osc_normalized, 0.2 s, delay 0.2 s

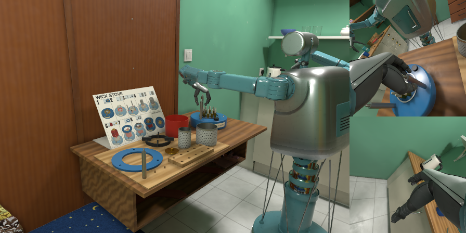R 424 -521 283, 0 0 -100, 88 -48 0, 96, tips 15 -12 123, 21 106 124, 4 106 125. L 570 251 171, -2 -1 -100, 64 77 -2, 34, tips 15 -22 124, 21 -71 125, 4 -71 125. Base. Camera -561 1283 538, 77 -56 -29, -58 -81 2

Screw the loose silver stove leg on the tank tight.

[0.000, 0.000, 0.000, 0.000, 0.000, 0.000, -1.00, 0.000, 0.000, 0.000, 0.000, 0.000, 0.000, 0.000, 0.000, 0.000, 0.004, -0.009, 0.001, 0.055, -0.016, 0.600, 0.31, 0.000, 0.000, 0.000, 0.000, 0.000, 0.000, 0.000, 0.000, 0.000, 0.000, 0.000, 0.000]
